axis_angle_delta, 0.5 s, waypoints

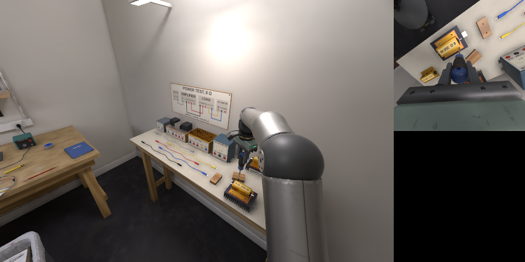R 613 26 228, 1 -1 -100, 84 54 0, 31. Base. Camera 23 163 684, 87 13 -47, 14 -99 0

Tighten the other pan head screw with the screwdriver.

position: 0.0 -0.2 0.2; rotation: 0.00 0.00 1.00 68.1; gripper: 2.2
base: 0.0 0.0 0.0
